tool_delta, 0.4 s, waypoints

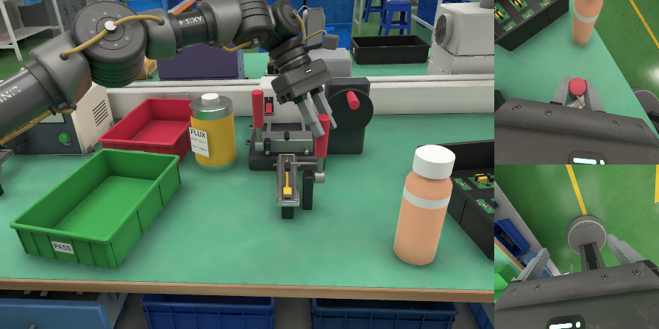R -223 279 72, 0 100 0, -24 0 -97, 110. L 130 319 680, 40 83 -38, -72 3 -69, 27. Camera 511, -2 50 86, 100 5 0

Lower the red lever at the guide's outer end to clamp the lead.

R500500500 L501501502501500501473
